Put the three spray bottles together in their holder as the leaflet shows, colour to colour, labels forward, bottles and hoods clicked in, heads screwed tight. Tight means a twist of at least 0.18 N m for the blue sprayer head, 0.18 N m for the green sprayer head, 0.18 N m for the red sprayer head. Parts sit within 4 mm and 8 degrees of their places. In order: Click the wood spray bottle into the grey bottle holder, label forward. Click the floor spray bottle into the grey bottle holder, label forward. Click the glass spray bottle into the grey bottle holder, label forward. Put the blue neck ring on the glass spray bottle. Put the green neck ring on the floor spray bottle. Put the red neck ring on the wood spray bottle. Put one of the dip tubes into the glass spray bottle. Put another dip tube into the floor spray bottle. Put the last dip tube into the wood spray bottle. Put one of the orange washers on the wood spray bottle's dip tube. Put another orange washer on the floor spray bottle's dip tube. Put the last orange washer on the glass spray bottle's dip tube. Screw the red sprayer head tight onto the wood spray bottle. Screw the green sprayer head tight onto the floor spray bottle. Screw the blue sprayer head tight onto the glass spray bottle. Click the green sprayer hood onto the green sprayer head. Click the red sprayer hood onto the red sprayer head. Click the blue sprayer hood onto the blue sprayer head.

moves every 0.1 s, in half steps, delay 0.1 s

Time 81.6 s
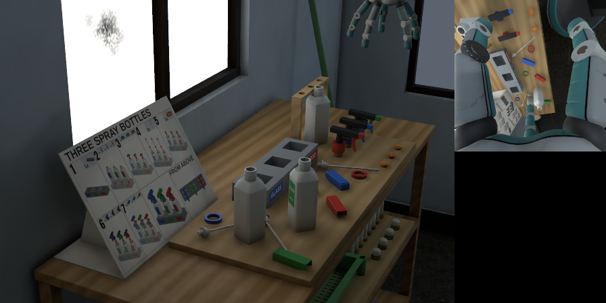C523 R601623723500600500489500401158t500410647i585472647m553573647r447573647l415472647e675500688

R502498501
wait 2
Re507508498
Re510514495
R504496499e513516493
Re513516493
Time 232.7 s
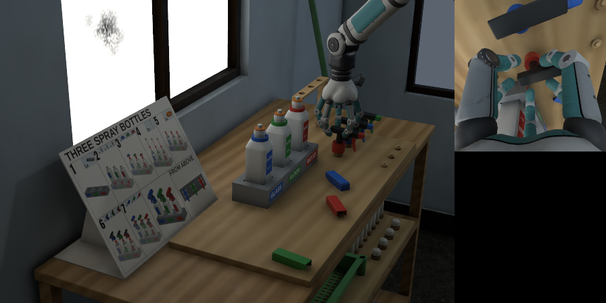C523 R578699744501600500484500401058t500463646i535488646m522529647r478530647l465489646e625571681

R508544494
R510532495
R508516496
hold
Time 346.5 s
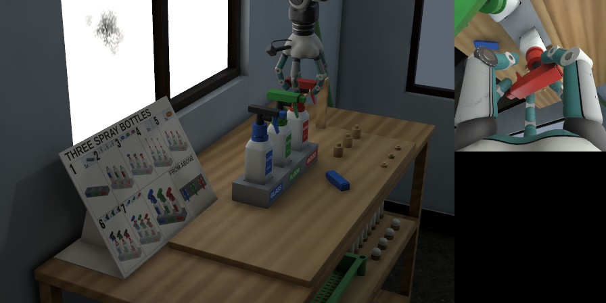C523 R550657726504600508544491589068t500459646i539485647m525534646r476534647l460486647e622559662

R509444490497490501500t500495500i506502500r498503500l496500499
R523454474496470499500
R536474451496442499500i501499500r499502500
R550492434496424499500
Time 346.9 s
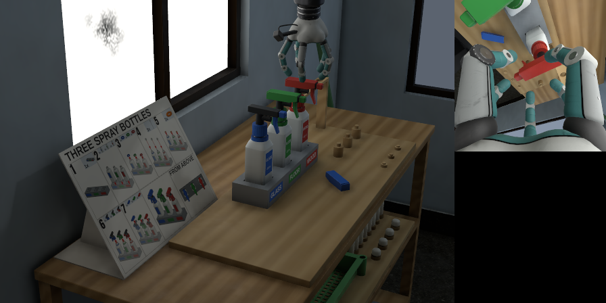C523 R554646720502600507521493598075t500454646i545487647m527537647r474537647l456486646e630552656

R559506430494416498500i499499500
R561532437494414498500
R562566448494418498500l501500501
R557590459494420498500
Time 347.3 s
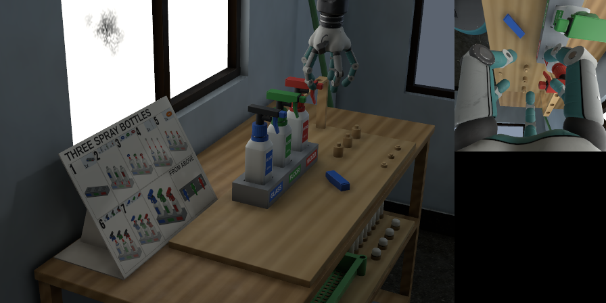C523 R565652708499600504465496594075t500454646i544486647m527537647r473537647l456486646e638546649

R547602469496418499500
R535604475499416497500
R523598480499416497500
R514590483499414497500
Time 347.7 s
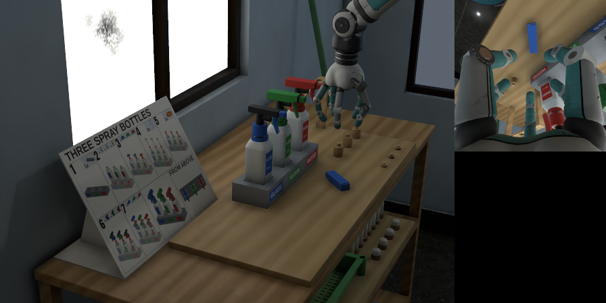C523 R575677700499600501412499548075t500454646i544486647m527537647r473537647l457486647e636548652

R508586488498414499500
R505584489500414500500
R503586490500414500500
R502578492500430500500
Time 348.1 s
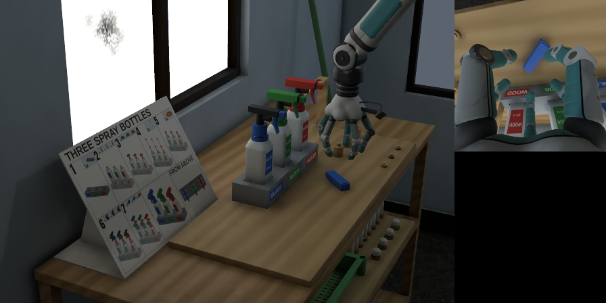C523 R575697698500600500401500483075t500454646i544486647m527537647r473537647l457486647e626555658

R502564494500456500500
R503540497500478500500
R503514499
R502500501
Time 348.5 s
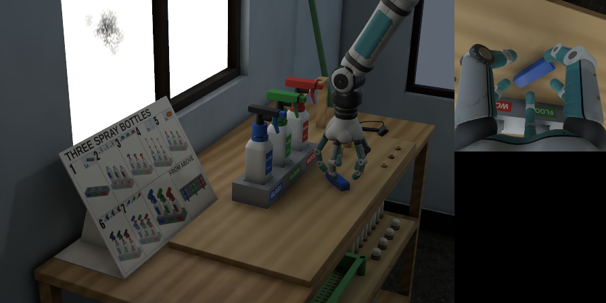C523 R576706697500600500407500463075t500454646i544486647m527537647r473537647l457486647e621559662

hold
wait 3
R499498502
hold
hold
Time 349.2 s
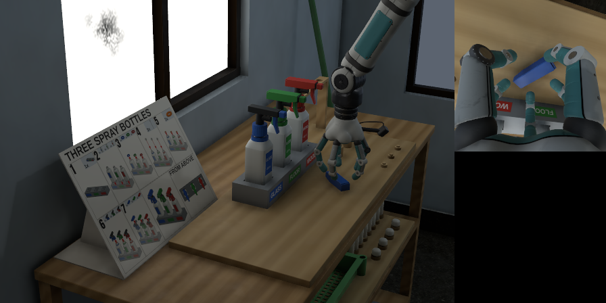C523 R575706697500600500407500463075t500454646i544486647m527537647r473537647l457486647e621560662

hold
R504512499
R504526499
R503530499500498500500
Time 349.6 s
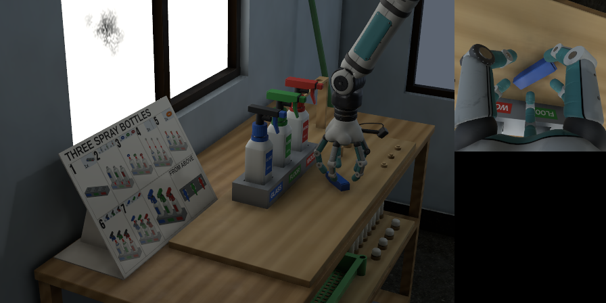C523 R576708697500600500407500463075t500454646i544486647m527537647r473537647l457486647e621560662

R500526500
R502516501
hold
hold
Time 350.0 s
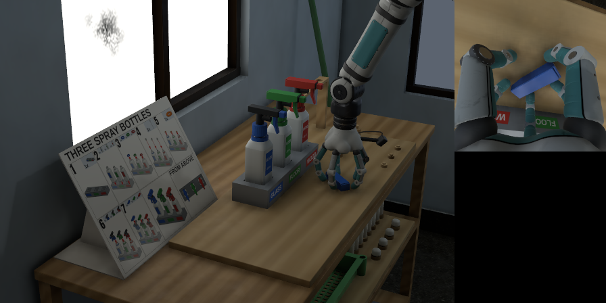C523 R575713697500600500407500462075t500454646i544486647m527537647r473537647l457486647e618564665

Rt500501500i498500500m499499500r501498500l502501500
Rt500505500i495501500m497496500r503495500l506502500
Rt500508500i492503500m495493500r505492500l509503500
Rt500510500i490503500m494491500r506491500l510503500
Rt500511500i489504500m493491500r507491500l511504500
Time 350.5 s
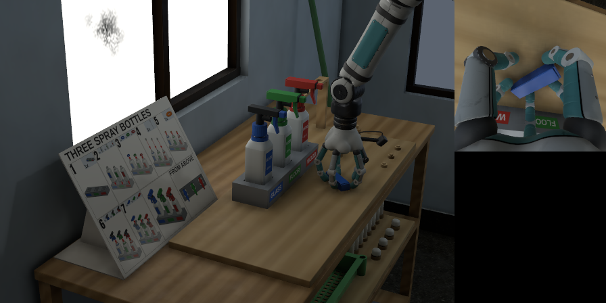C523 R575713697500600500407500462063t500460646i538488647m523532647r477532647l463488647e618564665

Rt500511501i488504500m493491500r507491500l511504500
Rt500511500i488504499m500500499r500500499l512505499
Rt500511500i487505499m501501499l513506499
Rt500506500i488506499l508505499
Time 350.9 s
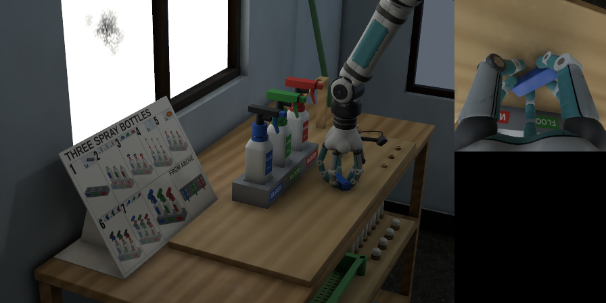C523 R575713697500600500407500462048t500474647i527489648m520529647r480529648l473489648e618564665

Rt500505500i494504499l508504498
Rt500501499m499497499r501497499l504503498
Rt500507497i490505494m494489496r506489496l513506494
Rt500514491i478509485m486478489r514478489l523510485
